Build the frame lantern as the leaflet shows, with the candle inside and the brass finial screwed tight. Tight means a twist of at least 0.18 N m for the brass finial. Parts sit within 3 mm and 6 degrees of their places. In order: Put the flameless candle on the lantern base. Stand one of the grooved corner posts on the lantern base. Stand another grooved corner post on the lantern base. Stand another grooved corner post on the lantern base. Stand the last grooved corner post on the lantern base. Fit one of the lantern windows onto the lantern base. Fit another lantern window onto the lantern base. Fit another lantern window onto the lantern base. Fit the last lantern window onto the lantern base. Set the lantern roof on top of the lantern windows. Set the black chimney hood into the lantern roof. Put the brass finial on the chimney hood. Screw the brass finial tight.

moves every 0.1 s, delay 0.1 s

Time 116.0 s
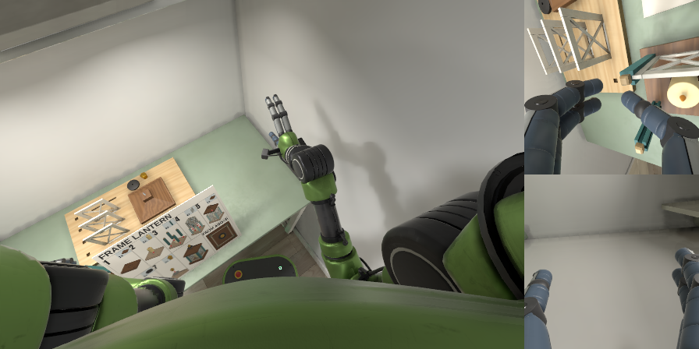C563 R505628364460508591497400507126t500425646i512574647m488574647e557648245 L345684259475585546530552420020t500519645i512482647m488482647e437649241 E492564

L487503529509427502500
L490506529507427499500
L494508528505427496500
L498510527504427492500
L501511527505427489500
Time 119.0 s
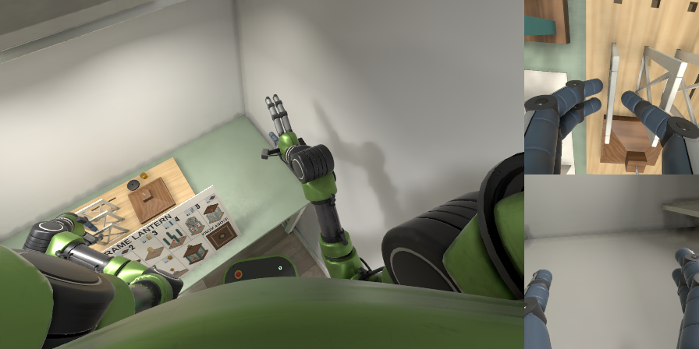C563 R505628364460508591497400507126t500425646i512574647m488574647e557648245 L343702290500600500442500581020t500519645i512482647m488482647e433649244 E492564

hold
Lt500495500i500505500m500505500
hold
Lt500495500i500505500m500505500
Lt500495500i500505500m500505500
Lt500495500i500505500m500505500
Lt500495500i500506500m500505500
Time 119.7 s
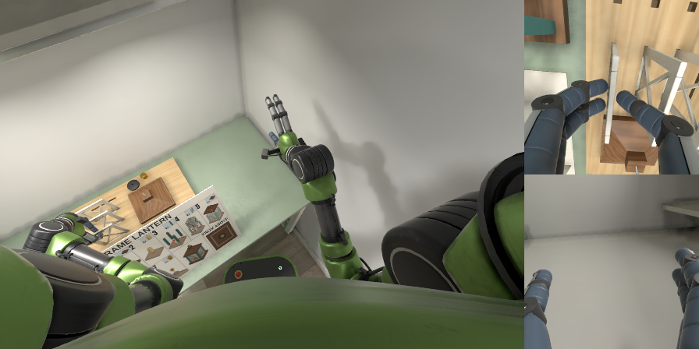C563 R505628364460508591497400507126t500425646i512574647m488574647e557648245 L343702291500600500442500581008t500513645i512488647m488487647e433649244 E492564

Lt500495500i500506500m500506500
Lt500498499i500502499m500502499
Lt500493496i500506497m500505497
Lt500488493i500509495m500508495
L500493499t500487493i500510495m500510495
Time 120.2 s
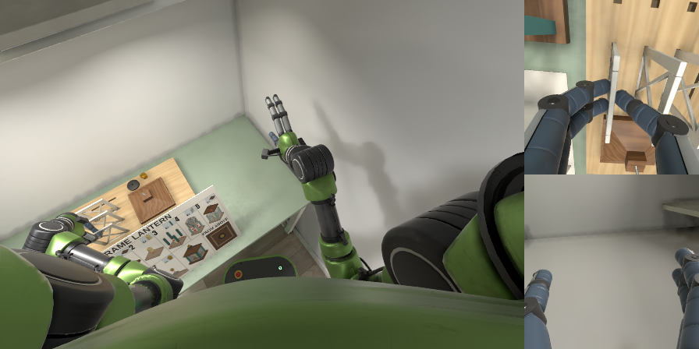C563 R505628364460508591497400507126t500425646i512574647m488574647e557648245 L343702291500600500442500581002t500510646i512491647m488491647e433649244 E492564

L500481499t500488494
L500465495t500488495
L500450486
L499438474499500500500
L499431461499499499500
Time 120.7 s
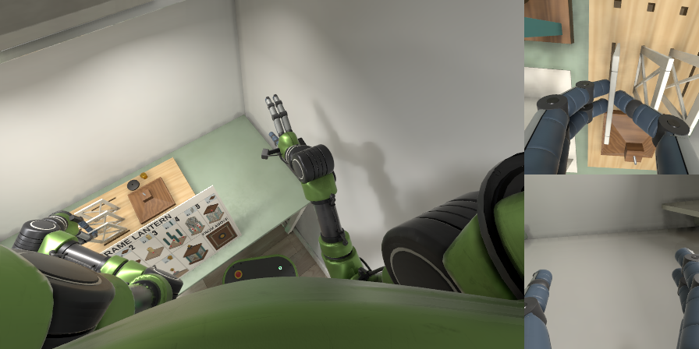C563 R505628364460508591497400507126t500425646i512574647m488574647e557648245 L342694289500600500442500581001t500509645i512491647m488491646e433649244 E492564

L499427452
L498427445
L500430439499500499500
L502438432
L507452425498500498500
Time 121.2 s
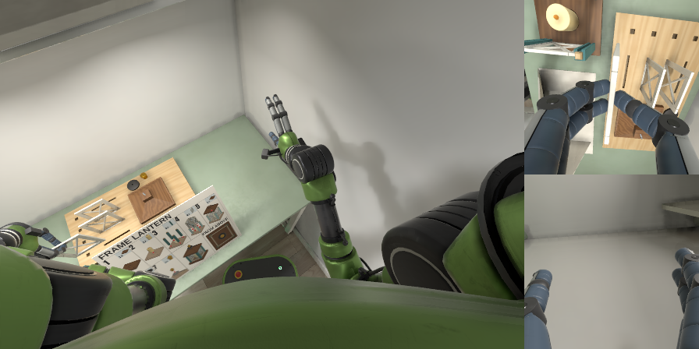C563 R505628364460507591497400507126t500425646i512574647m488574647e557648245 L342667272500600500441500581001t500509645i512491647m488491646e428648243 E492564

L511470418497500498500
L515487415496500497500
L517499415496500497500
L516505425
L514507440497500498500
